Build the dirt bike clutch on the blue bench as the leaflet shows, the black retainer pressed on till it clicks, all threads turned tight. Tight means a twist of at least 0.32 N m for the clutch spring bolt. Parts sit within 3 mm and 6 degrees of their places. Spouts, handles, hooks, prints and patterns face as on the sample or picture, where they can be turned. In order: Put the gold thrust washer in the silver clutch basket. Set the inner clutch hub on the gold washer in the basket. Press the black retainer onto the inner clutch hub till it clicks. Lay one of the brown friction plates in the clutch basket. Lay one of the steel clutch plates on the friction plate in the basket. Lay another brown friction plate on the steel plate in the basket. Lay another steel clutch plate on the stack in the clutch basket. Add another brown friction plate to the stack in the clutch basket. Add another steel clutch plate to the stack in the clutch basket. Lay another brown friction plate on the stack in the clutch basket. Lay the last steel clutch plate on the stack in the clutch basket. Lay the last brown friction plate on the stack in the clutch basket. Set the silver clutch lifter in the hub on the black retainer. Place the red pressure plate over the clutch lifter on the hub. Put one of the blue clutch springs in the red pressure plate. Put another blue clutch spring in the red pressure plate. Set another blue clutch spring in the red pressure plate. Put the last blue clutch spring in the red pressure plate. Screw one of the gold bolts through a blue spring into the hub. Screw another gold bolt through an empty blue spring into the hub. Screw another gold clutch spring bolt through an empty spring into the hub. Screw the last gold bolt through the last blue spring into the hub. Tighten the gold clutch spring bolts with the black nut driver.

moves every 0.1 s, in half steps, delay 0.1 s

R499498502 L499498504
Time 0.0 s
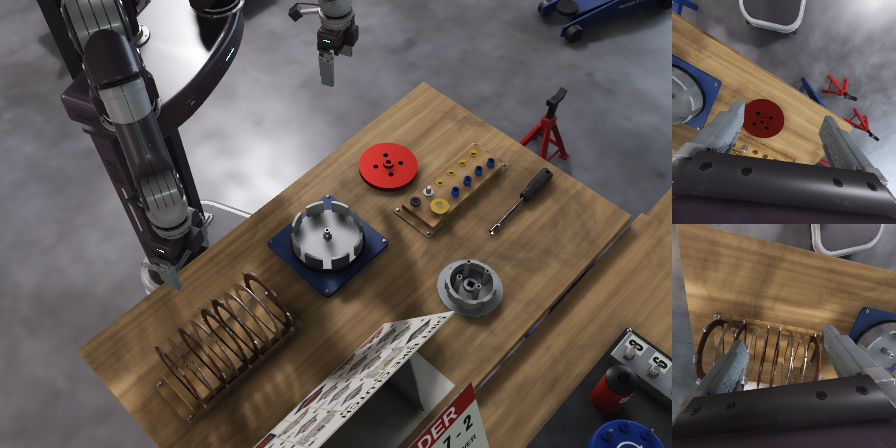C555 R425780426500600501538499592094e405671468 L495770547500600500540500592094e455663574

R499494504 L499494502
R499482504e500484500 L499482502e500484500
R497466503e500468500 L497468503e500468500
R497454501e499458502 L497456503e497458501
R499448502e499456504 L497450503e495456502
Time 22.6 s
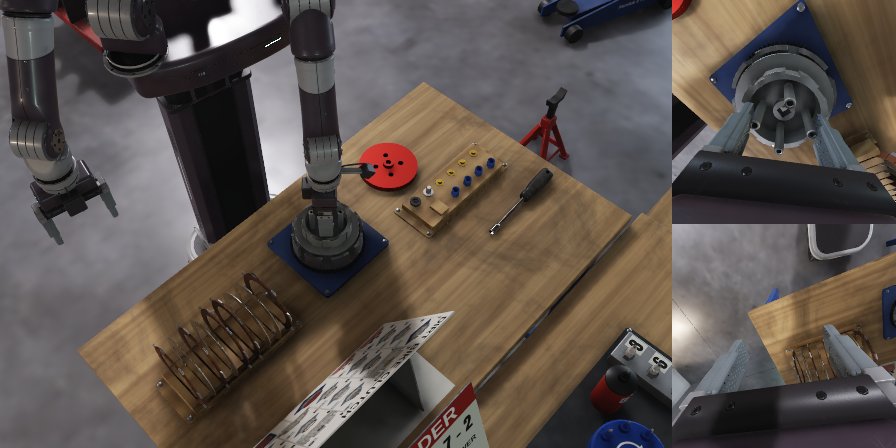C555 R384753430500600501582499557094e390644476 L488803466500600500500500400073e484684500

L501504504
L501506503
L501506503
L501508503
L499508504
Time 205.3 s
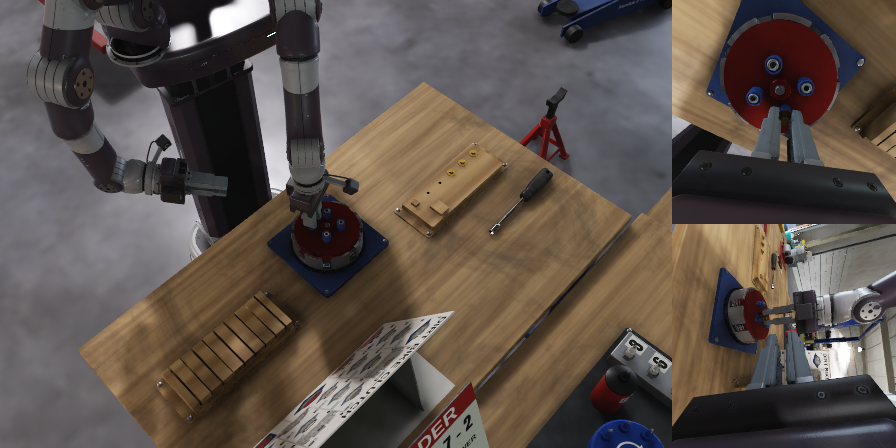C555 R438783473598520500520402499012e379703472 L480806467500600500482500402015e479690505

L501498503500388500500
L501498503501388498500
L501498503501388498500
L499498504500388500500
L501498504498388499500
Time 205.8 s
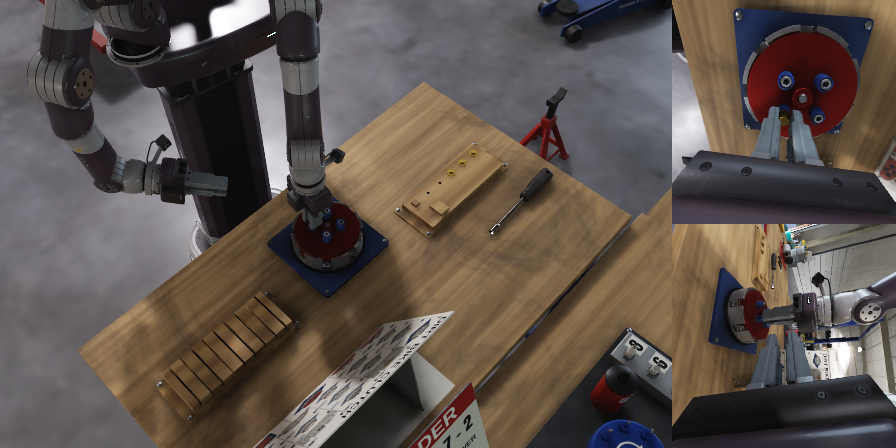C555 R438783473598520500520402499012e379703472 L480806467500600501577500436015e479690505

L501498503498388499500
L499498502500388500500
L499498502500388500500
L501498503500388500500
L501498503500388500500
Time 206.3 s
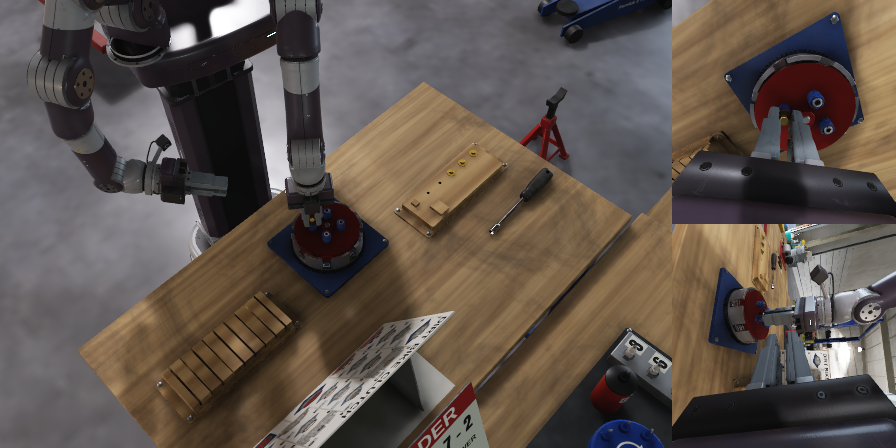C555 R438783473598520500520402499012e379703472 L480806467500600500594500534015e479690505

L501498503500390500500
L499498502500390500500
L499498502498388499500
L501498503499390497500
L501498503500396500500
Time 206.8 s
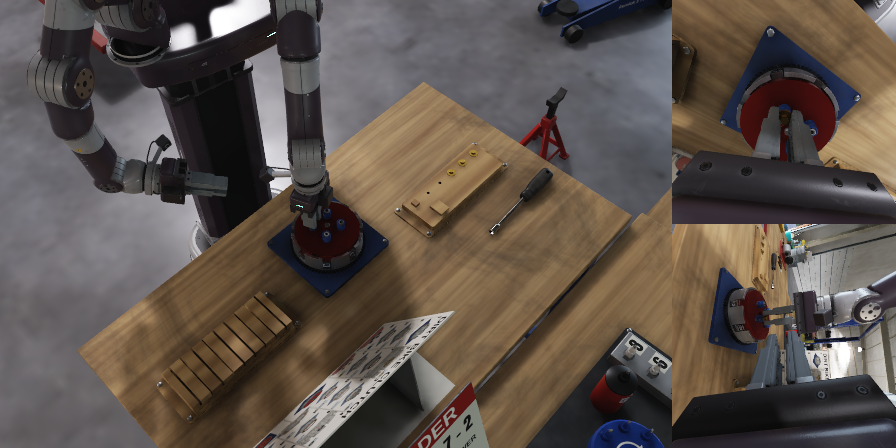C555 R438783473598520500520402499012e379703472 L481805467500600500518500598015e479690505

L499498502500434500500
hold
hold
L501498504500500500485
hold
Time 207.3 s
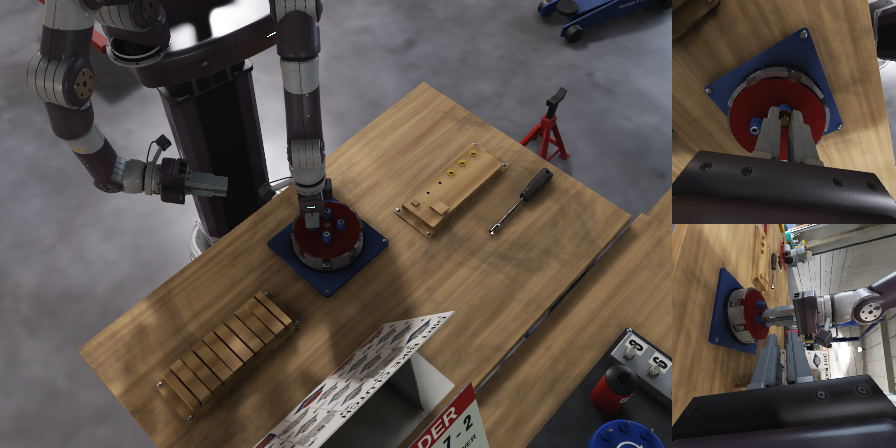C555 R438783473598520500520402499012e379703472 L480805467500600500488500599010e479690505

hold
hold
hold
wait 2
L501500503500546500500
L501500503499594502500
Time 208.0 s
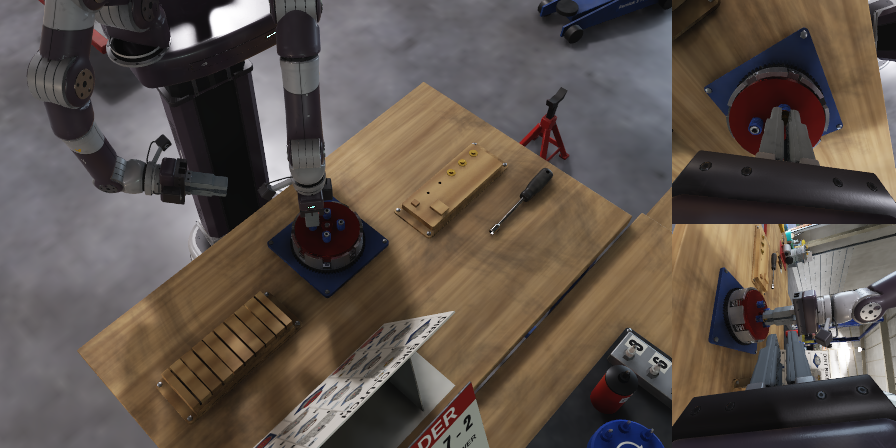C555 R438783473598520500520402499012e379703472 L480805467500600500501500600009e479690505

L501500503499612502500
L501500503500606500500
L501500503500580500500
L501500503500554500500
L501500503500540500500
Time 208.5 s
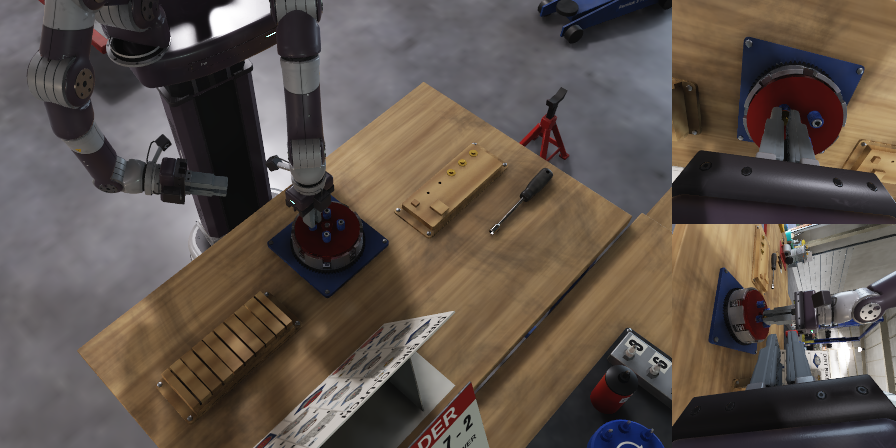C555 R438783473598520500520402499012e379703472 L480806467500600500574500567009e479690505

L501500503500538500500
L501500503500538500500
L501500503500542500500
L501500503500566500500
L501500503500594500500
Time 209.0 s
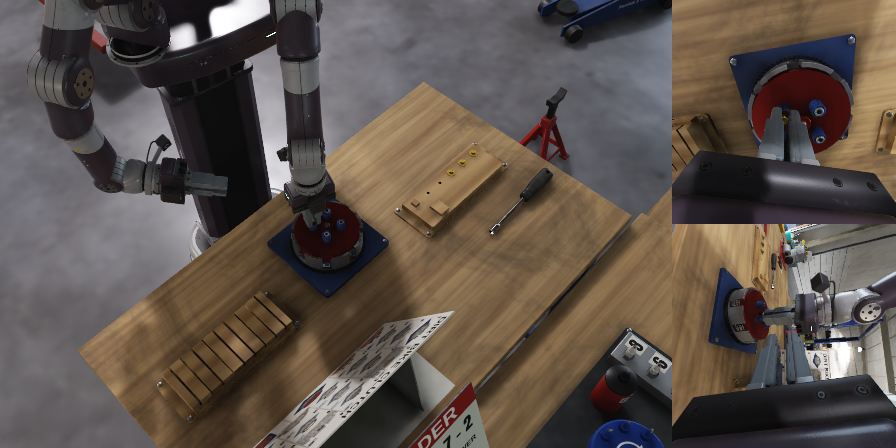C555 R438783473598520500520402499012e379703472 L480806467500600500596500529009e479690505

L501500503499608502500
L501500503499612502500
L501500503500614500500
L501500503500612500500
L501500503500610500500
